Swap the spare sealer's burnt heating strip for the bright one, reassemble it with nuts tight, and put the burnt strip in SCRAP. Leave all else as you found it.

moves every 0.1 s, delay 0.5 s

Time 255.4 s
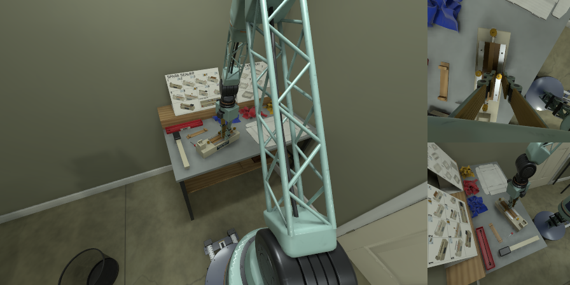C545 R520672438500600500561500421018e529486376

R500500500500528500500
R500500500500534500500
R500500500500534500500
R500500500500534500500
R500500500500534500500
R500500500500533500500
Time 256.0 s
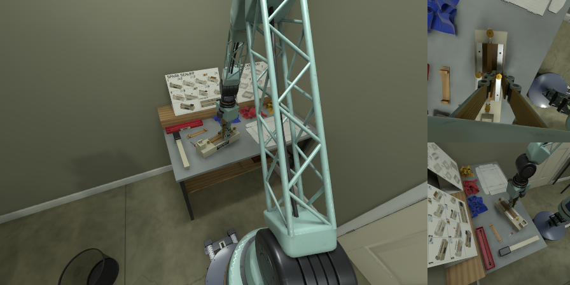C545 R520672438500600500544500410018e529486376

R500500500501531500500
R500500500501520500500
hold
R500500500499501500500
hold
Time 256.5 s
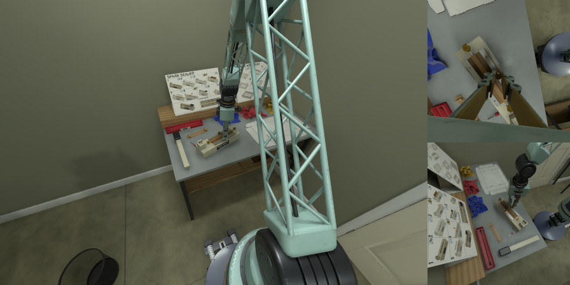C545 R520672438500600500483500401018e529487376

hold
R500500500500500501510
R500500500500500500507
R500500500500500500500
hold
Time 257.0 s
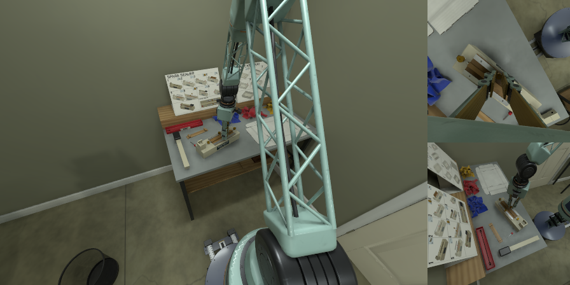C545 R520672438501600500466501406018e529486376

hold
hold
R500497500
R498493500500499500525
R492488499500494500500
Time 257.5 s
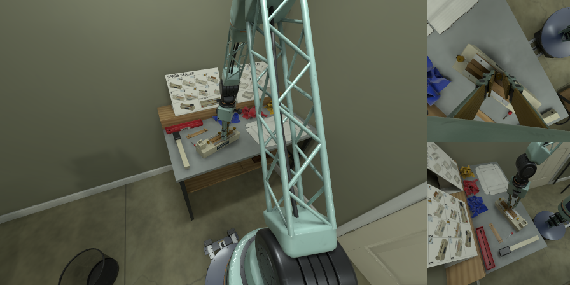C545 R520672438500600501466500406025e529486376

R485486498500487500500
R476486496500479500500
R468488495500473500500
R463489495499469499500
R463490495499468500500
R462490495500467500500
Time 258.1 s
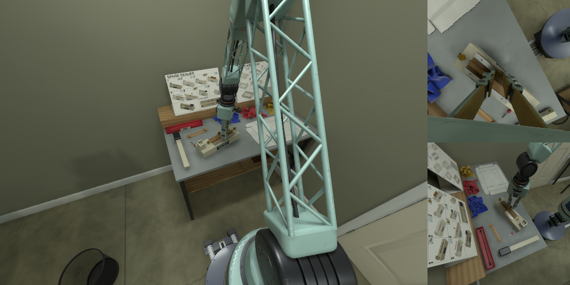C545 R518668437500600501472501404034e527484373

R463490495500468501500
R462491494499468501500
R463494494499468501500
R462497495500468501500
R463499495500469501500
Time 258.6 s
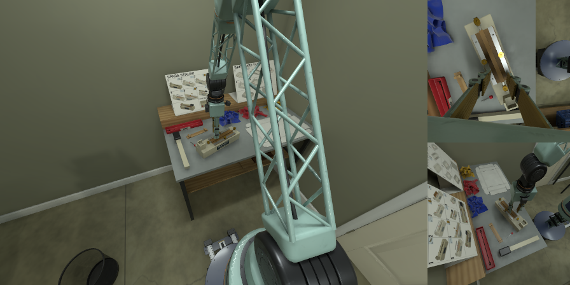C545 R500662435501600500525500403050e516481367

R463500495499468501500
R463501494499468501500
R463506495500468501500
R463513495500469501500
R464523495500469501500
